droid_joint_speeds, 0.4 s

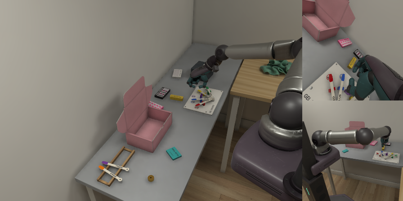R joints 75 80 72 85 -55 43 -38, 567 -222 101, -2 1 -100, 85 53 -1, 8, tips 17 31 106, 18 64 108, 6 44 74, -10 40 66, -21 39 60. Torso joints 716. Base. Camera -85 689 840, 60 -53 -59, -69 -72 -5

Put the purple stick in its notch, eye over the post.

[-0.56, -0.85, -0.73, 0.61, -0.39, -0.92, 1.65, 0.92, 0.000, 0.000, 0.000, 0.000, 0.000, 0.000, 0.000, 0.000, 0.000, 0.000, 0.000, 0.000, 0.000, 0.000, 0.000, -0.001, 0.000, 0.000, 0.000]
